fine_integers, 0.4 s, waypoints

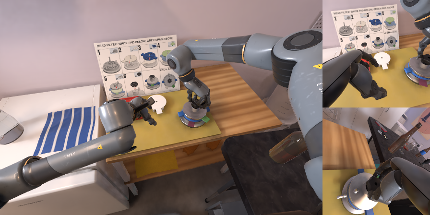R 565 -205 125, -1 1 -100, -56 -83 -1, 39, tips 18 19 123, 26 75 125, 6 73 124, -13 42 57. L 489 5 154, 7 -51 -86, -96 -26 8, 42, tips 17 -6 124, 27 -86 125, 6 -44 75, -13 -40 66. Base. Head -5 50. Camera 127 -6 627, 64 -6 -77, -9 -100 0
56456,-20461,12452,-29913,9255,146,3901,1770,1851,12349,2606,7467,12453,560,7336,12398,-1348,4206,5683,48855,524,15367,21743,-16225,5230,4207,1687,-627,12384,2713,-8601,12478,560,-4367,7497,-1307,-3975,6626,0,0,0,-879,8729

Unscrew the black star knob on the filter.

56487,-20555,12338,-30982,-4818,0,2375,1858,4359,11743,2504,6233,12233,560,6345,12100,-1327,4148,5772,48891,559,15371,21683,-16284,5217,4187,1716,-618,12414,2692,-8595,12447,560,-4369,7509,-1316,-3974,6637,7,1,-4,-843,8556
